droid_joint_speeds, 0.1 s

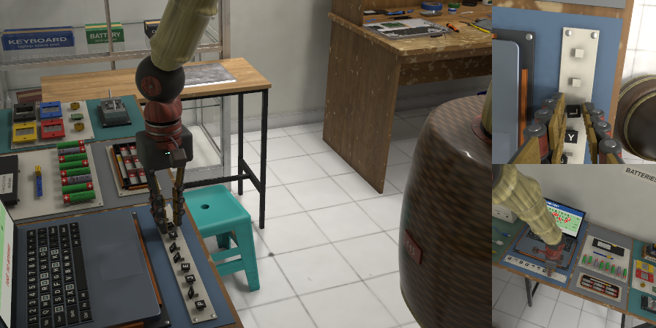R joints 24 41 32 81 0 25 49, 575 -243 28, 0 0 -100, -96 -28 0, 20. Torso joints 380. Base. Camera 598 672 628, -16 -87 -47, -98 18 1

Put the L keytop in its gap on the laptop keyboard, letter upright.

[0.00, 0.14, -0.29, 0.20, 0.00, -0.05, 0.00, 0.93, 0.000, 0.000, 0.000, 0.00]
